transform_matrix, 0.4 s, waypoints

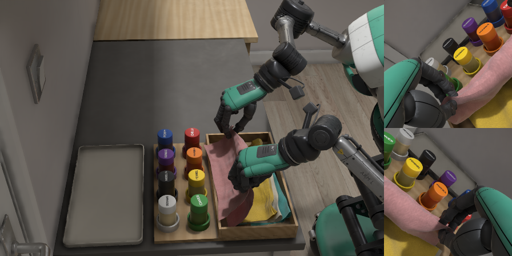R 609 94 109, 14 3 -99, 97 19 14, 0, tips 17 43 122, 24 57 125, 6 57 124, -10 43 56, -22 42 51. L 600 286 116, 12 -3 -99, -96 24 -12, 0, tips 17 -44 121, 24 -57 125, 6 -55 123, -10 -43 56, -22 -42 51. Base. Camera 775 1010 863, -6 -78 -63, -100 6 1
right matrix: -0.188 0.973 0.138 0.609 0.982 0.186 0.029 0.094 0.003 0.141 -0.990 0.109; gripper: 0.000; thumb: 0.017 0.043 0.122; index: 0.024 0.057 0.125; middle: 0.006 0.057 0.124; ring: -0.010 0.043 0.056; little: -0.022 0.042 0.051
left matrix: -0.245 -0.962 0.121 0.600 -0.970 0.243 -0.030 0.286 -0.001 -0.125 -0.992 0.116; gripper: 0.000; thumb: 0.017 -0.044 0.121; index: 0.024 -0.057 0.125; middle: 0.006 -0.055 0.123; ring: -0.010 -0.043 0.056; little: -0.022 -0.042 0.051
base: 0.000 0.000 0.000

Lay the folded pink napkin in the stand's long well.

right matrix: -0.186 0.970 0.153 0.587 0.982 0.184 0.030 0.094 0.001 0.156 -0.988 0.093; thumb: 0.017 0.052 0.119; index: 0.022 0.050 0.122; middle: 0.006 0.051 0.122; little: -0.021 0.042 0.051
left matrix: -0.253 -0.956 0.145 0.577 -0.967 0.250 -0.040 0.285 0.001 -0.151 -0.989 0.099; thumb: 0.016 -0.052 0.118; index: 0.022 -0.051 0.122; middle: 0.006 -0.050 0.121; little: -0.021 -0.042 0.051
